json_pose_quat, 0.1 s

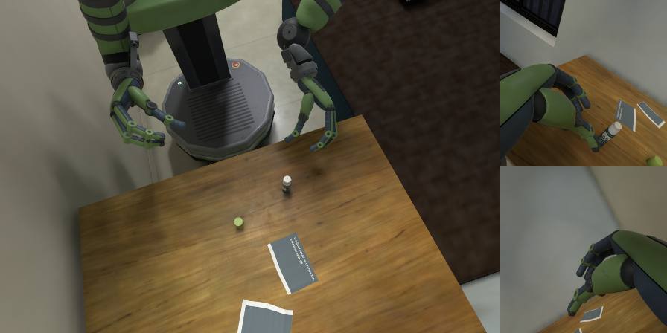R 626 -90 279, 77 59 -24, 62 -63 47, 44, tips 15 11 146, 23 70 143, 6 70 143. L 669 183 121, 59 -55 -59, -69 -72 -1, 51, tips 15 -8 146, 23 -74 144, 6 -74 144. Camera 934 27 720, -38 2 -93, 30 95 -10
{"right": {"position": [0.626, -0.090, 0.279], "rotation": [0.046, -0.658, -0.430, -0.617], "gripper": 0.044, "thumb": [0.015, 0.011, 0.146], "index": [0.023, 0.070, 0.143], "middle": [0.006, 0.070, 0.143]}, "left": {"position": [0.669, 0.183, 0.121], "rotation": [0.164, 0.827, -0.336, 0.420], "gripper": 0.051, "thumb": [0.015, -0.008, 0.146], "index": [0.023, -0.074, 0.144], "middle": [0.006, -0.074, 0.144]}}

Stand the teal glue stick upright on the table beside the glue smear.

{"right": {"middle": [0.006, 0.070, 0.144]}, "left": {"position": [0.665, 0.186, 0.127], "rotation": [0.162, 0.834, -0.336, 0.407]}}
